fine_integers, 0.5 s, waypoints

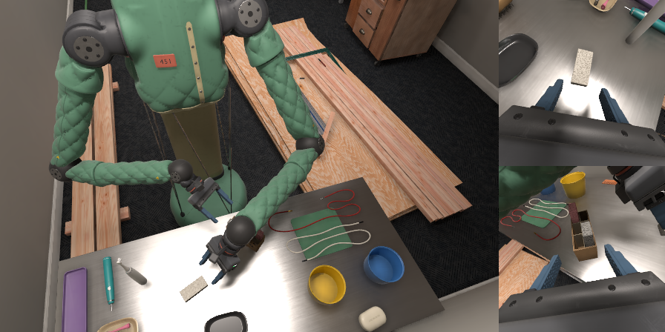R 520 20 91, 67 53 -52, 62 -79 0, 80. L 710 -75 66, 22 -61 -76, -94 -34 0, 66. Camera 980 -30 1063, -53 17 -83, 30 95 1
52005,1993,9103,-23568,-8168,-13161,8000,70966,-7492,6611,21522,-15122,7859,6623

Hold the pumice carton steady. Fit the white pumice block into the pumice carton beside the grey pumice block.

57010,5383,2416,-23527,-8246,-13104,8000,71912,-9391,2018,21523,-15123,7850,6623
